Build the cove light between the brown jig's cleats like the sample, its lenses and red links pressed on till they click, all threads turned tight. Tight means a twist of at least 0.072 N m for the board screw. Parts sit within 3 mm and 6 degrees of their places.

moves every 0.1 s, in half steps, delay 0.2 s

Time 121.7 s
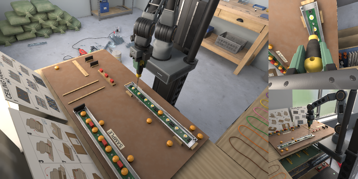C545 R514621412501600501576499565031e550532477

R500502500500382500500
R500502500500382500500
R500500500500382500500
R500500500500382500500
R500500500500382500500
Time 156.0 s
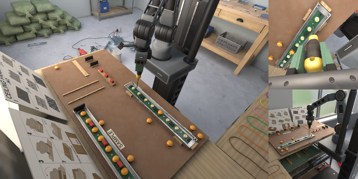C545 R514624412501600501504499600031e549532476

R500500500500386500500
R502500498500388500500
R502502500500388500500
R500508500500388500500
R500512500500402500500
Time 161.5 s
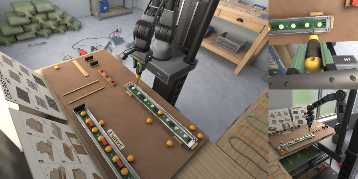C545 R514624412500600501421500561031e549532476

R500512500500402500500
R500510500500482500500
R500512500500566502500
R498512500500606500500
R498510500500606500500
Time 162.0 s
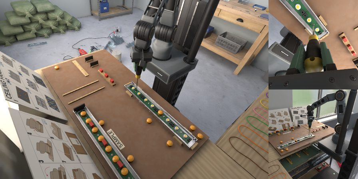C545 R515625411500600501401500488031e549532475

R498510500500568500500
hold
R500510502500506500500
hold
R500510500500508500500
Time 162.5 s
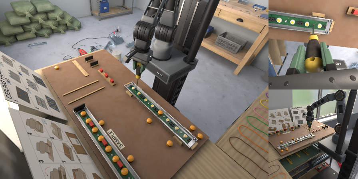C545 R514625411500600501415500553031e549532475

R500510500502544500500
R500510502500584500500
R500510502500602500500
R498510502500600500500
R500510502500562500500
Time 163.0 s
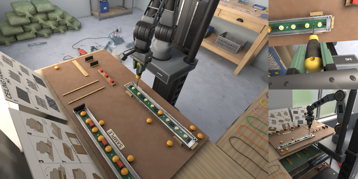C545 R514625411500600501436499577031e549532475

R500510502500522500500
hold
hold
R500510500502546500500
R500510502500590500500
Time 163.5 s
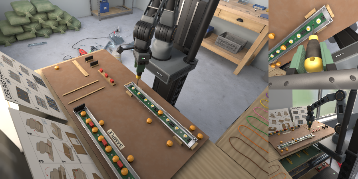C545 R514625412500600501478499597031e549532475

R500510502500604500500
R500510502500598500500
R500510502500562500500
R500510500500524500500
hold
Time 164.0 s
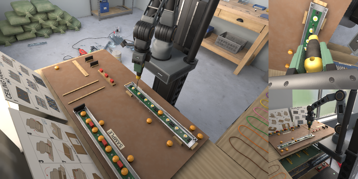C545 R514625412500600501545499589031e549532475

R500510500
R500510502500508500500
R500510502500544500500
R500510500500584500500
R502510500500602500500
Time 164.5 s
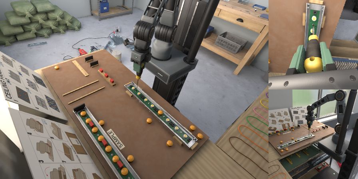C545 R514625412500600501555499583031e549532475

R502510500500598500500
R500510500500562500500
hold
R500510500500506500500
hold
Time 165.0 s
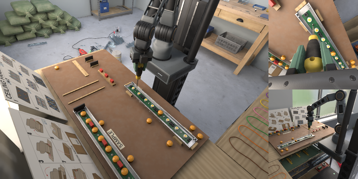C545 R514625412500600501597499524031e549532475

hold
R500508502500494500500
R500506502500484500500
R500498500500474500500
R500488500500462500500
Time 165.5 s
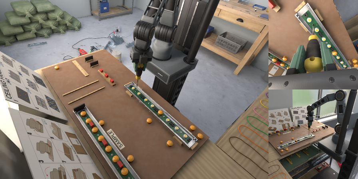C545 R514625412500600501597499523031e549532476

R500488500500434500500
R498496500500404500500
R498500500500390500500
R498500498500386500500
R500500500500386500500
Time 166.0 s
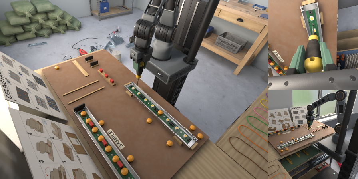C545 R514624412500600501571499570031e549532476

R500502498500388500500
R500502498500388500500
R500502500500388500500
R500502500500386500500
R500500500500386500500
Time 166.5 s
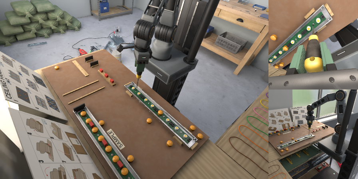C545 R514624412500600501473499596031e549532476

R500500498502388500500
R502502498500388500500
R502508500500386500500
R502512502500402500500
R500512500500482500500
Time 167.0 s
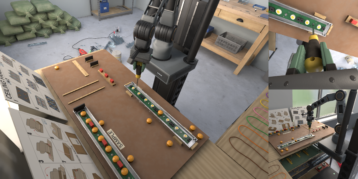C545 R514625411500600501403500522031e549532476

R498512500500566500500
R498510500500606500500
R498510502500606500500
R500510502500568500500
hold
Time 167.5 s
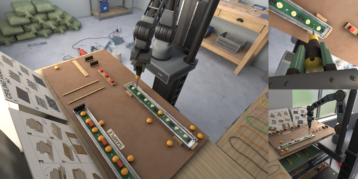C545 R514625411500600501404500526031e549532475

R500510500502506500500
hold
hold
R500510502500544500500
R500510502500588500500
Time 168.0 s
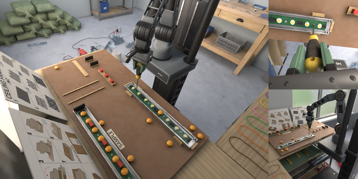C545 R514625411500600501416500554031e549532475

R500510502500604500500
R500510502500600500500
R500510502500564500500
R500510502500524500500
hold
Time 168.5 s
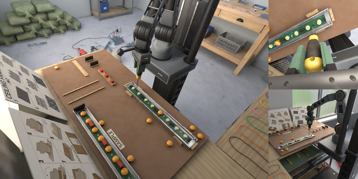C545 R514625412500600501468499595031e549532475

hold
R500508500502496498500
R500504500502490498500
R500496502500492500500
R502484502500492500500
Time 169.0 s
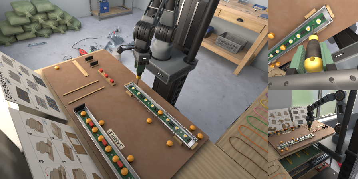C545 R514625412500600501477499597031e549532475

R505474494500470500500
R509476487500442500500
R516484481500414500500
R520492478500394500500
R520496478500386500500
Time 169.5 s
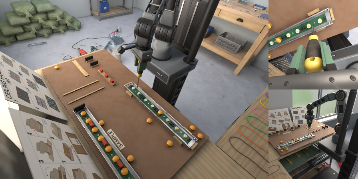C545 R515621410500600501451499587031e550532477

R520496478500386500500
R520496476500384500500
R520498476500384500500
R520498478500386500500
R520498478500384500500
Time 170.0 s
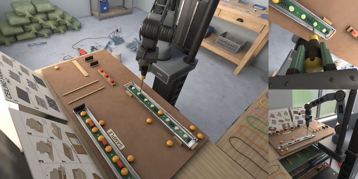C545 R520619405500600501401500512031e550532474

R520500478500384500500
R520500478500384500500
R520500478500386500500
R520500478500386500500
R518502478500384500500
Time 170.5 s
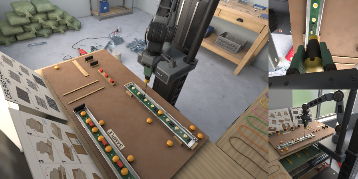C545 R526619398500600501454501411031e550533470

R518504478500386500500
R516504481498404500500
R513506487498428500500
R507504493500458500500
hold
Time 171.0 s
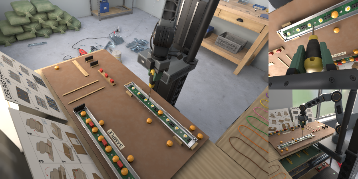C545 R531620392500600501546501411031e551535466

hold
hold
R500504502
R500508502
R500512502
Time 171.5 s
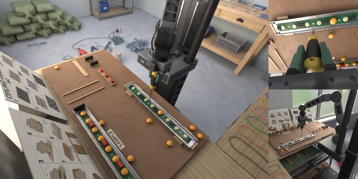C545 R532621391500600501567500426031e551535465

R500514500500508500500
R500510500500546500500
R500504500500588498500
R500500500500608498500
R500498498500612500500
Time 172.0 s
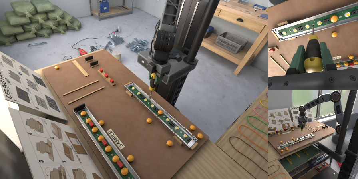C545 R532624391500600501548500412031e550535464

R500498498500610500500
R500500498500612500500
R498500500500612500500
R498500500500612500500
R500500500500612500500
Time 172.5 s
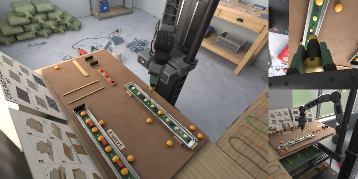C545 R532624390500600500456500410031e550535464

R500500500500612500500
R498500500500612498500
R498498500500612498500
R498498500500612500500
R500500500500612500500
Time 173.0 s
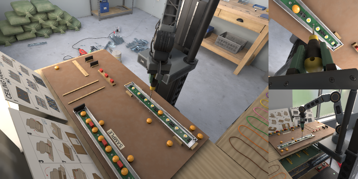C545 R532624390500600500400500505031e550536463

R500500502500612500500
R498500502500612500500
R498500502500612500500
R500500502500612500500
R500500502500612500500
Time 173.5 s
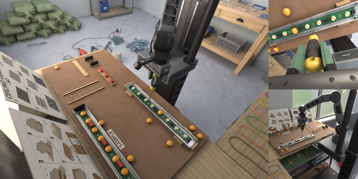C545 R531624390500600501456499590031e550536463

R500500502500612498500
R500500502500612498500
R502500502500612500500
R502500500500612500500
R502500500500604500500
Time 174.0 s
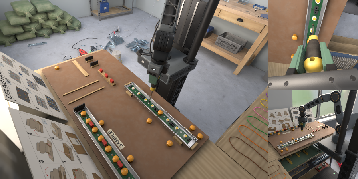C545 R531624391500600501548499588031e550535463

R500500500500566500500
hold
hold
hold
R500486500
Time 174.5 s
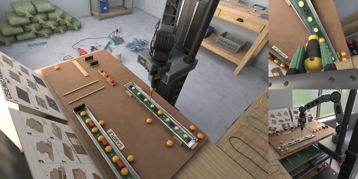C545 R532624391500600501594500535031e550535464

R500476500500494500500
R500480500500454500500
R498494500500408500500
R498500500502388500500
R498500500502386500500
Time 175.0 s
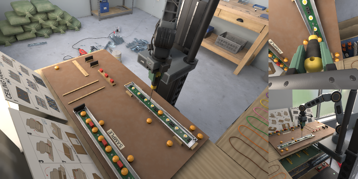C545 R532621391500600501582500557031e551535465

R500498498500386500500
R500498498500386500500
R500498500500386500500
R500500500500386500500
R500500498500386500500
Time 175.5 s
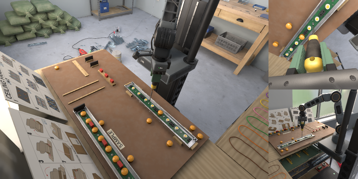C545 R531621390500600501488499599031e551535465

R500498498500386500500
R502498500500386500500
R502498500500386500500
R502500500500384500500
R500500500500386500500
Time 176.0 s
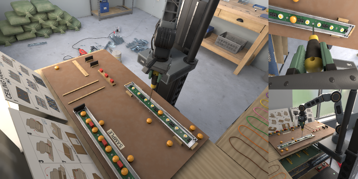C545 R532620390500600501407500536031e551535465

R500500500500386500500
R500498500500384500500
R502498502500386502500
R502498502500386502500
R500498502500386500500
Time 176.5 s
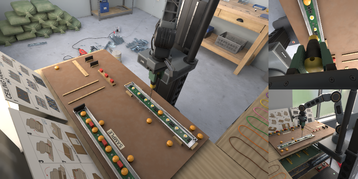C545 R532620390500600500418501443031e551535465

R500500500500384500500
R500500502500384500500
R500498502500392500500
R500498502500434500500
hold
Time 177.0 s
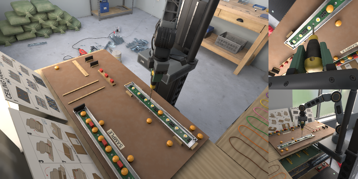C545 R532620391500600501523500403031e551535465

R500500500
R500500500500500500500
hold
R500500500
R500504500
R500510498500498500500
R500516498
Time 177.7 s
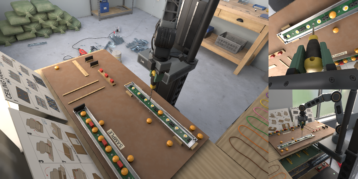C545 R532620391500600501541500409031e551535465

R500516500500508500500
R500508500500548500500
R500502500500592500500
R500500498500610500500
R498500498500614500500
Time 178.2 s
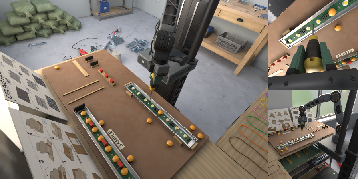C545 R532624390500600501518501402031e550535464

R498500500500614500500
R498500500500614500500
R500498500500614500500
R500498498500614500500
R498500500500616500500
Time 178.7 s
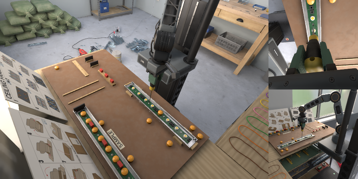C545 R532624390500600501422500438031e550536463

R498500500500616498500
R498500500500614498500
R498500502500614500500
R498500502500614500500
R498498502500616500500
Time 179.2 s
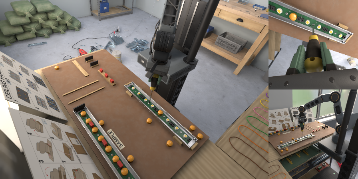C545 R532624390500600501408500540031e550536463

R500498500500614500500
R500500500500614500500
R500500502500614500500
R500500502500614500500
R500500502500616500500
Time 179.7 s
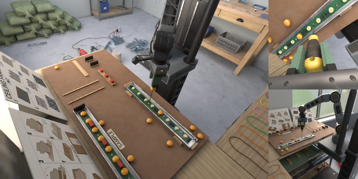C545 R531624390500600501493499600031e550536463

R500500502500614500500
R500498502500614500500
R502498502500608500500
R502500500500568500500
hold
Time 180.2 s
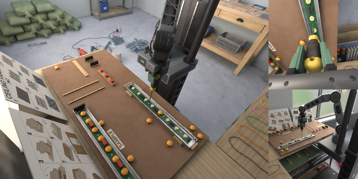C545 R531624391500600501579499562031e550536463

R500500500500504500500
hold
hold
R500488500500466500500
R498480500500430500500
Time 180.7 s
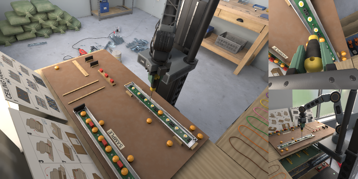C545 R532624391500600501594499535031e550536463

R498486500500406500500
R498496500500392500500
R498500498500384500500
R500500498500382500500
R500500498500382500500
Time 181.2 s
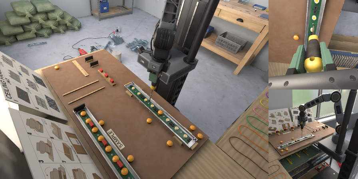C545 R531621391500600501542499591031e550535464

R500500498500382500500
R500500500500382500500
R500502500500382500500
R500500498500382500500
R502500498500380500500
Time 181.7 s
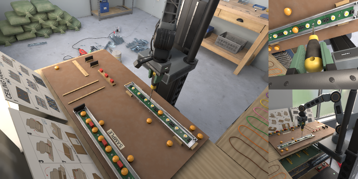C545 R531622390500600501437499578031e550535464

R502500500500380500500
R502500500500382500500
R502500500500384500500
R502500500500382500500
R502500502500382500500
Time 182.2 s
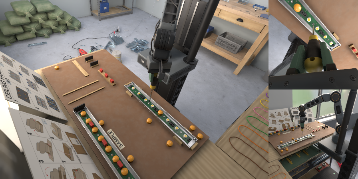C545 R532622390500600501403500477031e550535464

R500500502500382500500
R500500502500382500500
R500502502500382500500
R500508502500382500500
R500512502498398500500
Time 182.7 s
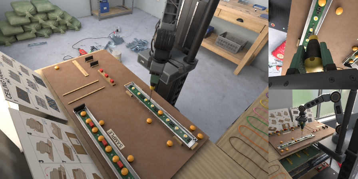C545 R532622390500600501479501402031e550535464

R500510500498478500500
R500502500500566500500
R500500498500608500500
R500500498500614500500
R500500498500614500500
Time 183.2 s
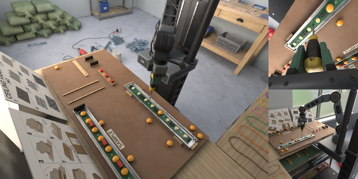C545 R532624390500600501497501400031e550536463

R498500498500614500500
R498500498500614500500
R498500500500614500500
R498500500500616500500
R498500500500614500500
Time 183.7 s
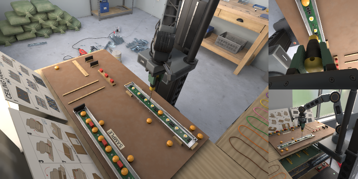C545 R532624390500600501410501456031e550536463

R498500500500614500500
R498500502500614500500
R498500502500616500500
R498500502500614500500
R498500502500614500500
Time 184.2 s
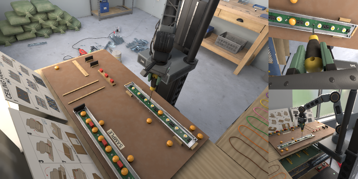C545 R531624390500600501419500559031e550536463

R500500502500616500500
R500500502500616500500
R500500502500614500500
R500500502500614500500
R502500502500614500500
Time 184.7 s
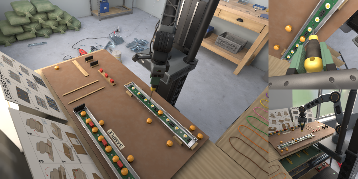C545 R531624390500600501515499599031e550536463

R502500502500614500500
R502500500500608500500
R500500500500568500500
R500500500
hold
